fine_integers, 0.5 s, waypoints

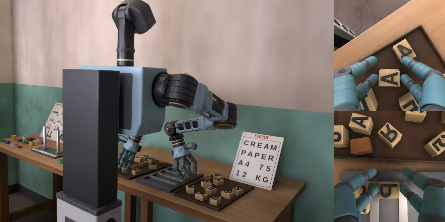R 394 -74 38, 3 -40 -92, -100 -1 -3, 43, tips 19 -30 131, 19 29 131, -19 27 130, -19 -28 131. L 282 236 36, -33 23 -91, 57 82 0, 41, tips 19 28 131, 19 -29 131, -19 -29 131, -19 29 131. Base. Camera -718 -772 484, 79 60 -12, 60 -80 4
39430,-7430,3837,20102,-20028,4468,4294,1858,-2985,13098,1857,2928,13116,-1857,2722,13033,-1857,-2781,13083,28184,23607,3597,-8223,-26126,-1667,4094,1858,2836,13133,1857,-2878,13101,-1857,-2880,13105,-1857,2908,13077,0,0,0

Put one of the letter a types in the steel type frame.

39273,-7475,5084,20107,-20017,4476,4752,1858,-3200,13096,1857,3205,13114,-1857,3087,13074,-1857,-3011,13038,28161,23634,4623,-8221,-26127,-1669,3464,1858,2524,13117,1857,-2558,13090,-1857,-2604,13104,-1857,2622,13077,-19,10,1
